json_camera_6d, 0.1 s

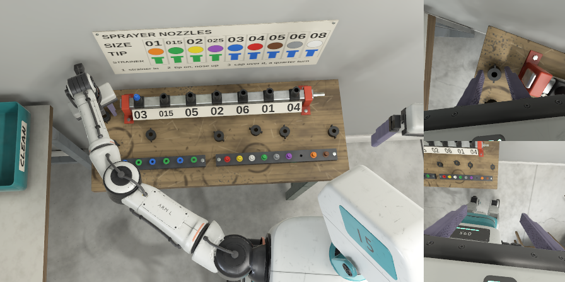R 403 2 930, 1 25 97, 100 6 -2, 128. L -339 -78 1452, 1 25 97, 87 -48 11, 50. Base. Camera 1399, -1 -25 -97
{"right": {"position": [0.403, 0.002, 0.930], "rotation": [0.061, -0.967, 0.248, 0.998, 0.057, -0.023], "gripper": 0.128}, "left": {"position": [-0.339, -0.078, 1.452], "rotation": [-0.494, -0.840, 0.224, 0.870, -0.481, 0.113], "gripper": 0.050}, "base": [0.000, 0.000, 0.000]}

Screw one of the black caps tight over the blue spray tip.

{"right": {"position": [0.403, 0.001, 0.930], "rotation": [0.061, -0.967, 0.248, 0.998, 0.057, -0.023], "gripper": 0.128}, "left": {"position": [-0.339, -0.078, 1.452], "rotation": [-0.494, -0.841, 0.223, 0.870, -0.481, 0.113], "gripper": 0.023}, "base": [0.000, 0.000, 0.000]}
